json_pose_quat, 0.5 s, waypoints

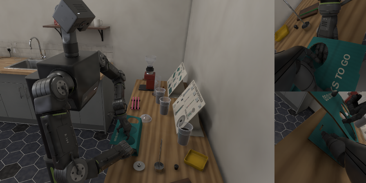R 302 6 -12, 1 -2 -100, 1 100 -2, 28, tips 47 87 63, 23 122 78, 3 133 80, -15 123 79, -33 100 75. L 252 116 74, -25 0 -97, -87 44 23, 44, tips 10 0 99, 13 -78 101, 5 -37 62, -9 -34 56, -18 -33 50. Base. Camera 478 -726 808, -14 89 -43, 98 17 2
{"right": {"position": [0.302, 0.006, -0.012], "rotation": [0.004, 0.003, 1.000, -0.009], "gripper": 0.028, "thumb": [0.047, 0.087, 0.063], "index": [0.023, 0.122, 0.078], "middle": [0.003, 0.133, 0.080], "ring": [-0.015, 0.123, 0.079], "little": [-0.033, 0.100, 0.075]}, "left": {"position": [0.252, 0.116, 0.074], "rotation": [0.110, 0.524, -0.842, -0.067], "gripper": 0.044, "thumb": [0.010, 0.000, 0.099], "index": [0.013, -0.078, 0.101], "middle": [0.005, -0.037, 0.062], "ring": [-0.009, -0.034, 0.056], "little": [-0.018, -0.033, 0.050]}, "base": [0.000, 0.000, 0.000]}

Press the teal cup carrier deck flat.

{"right": {"position": [0.302, 0.004, -0.016], "rotation": [0.000, -0.001, 0.999, -0.045], "gripper": 0.014, "index": [0.023, 0.121, 0.081], "middle": [0.005, 0.101, 0.106], "ring": [-0.015, 0.121, 0.084], "little": [-0.033, 0.103, 0.071]}, "left": {"position": [0.248, 0.114, 0.054], "rotation": [0.026, 0.437, -0.899, -0.024], "thumb": [0.012, -0.002, 0.099], "ring": [-0.009, -0.033, 0.055]}}
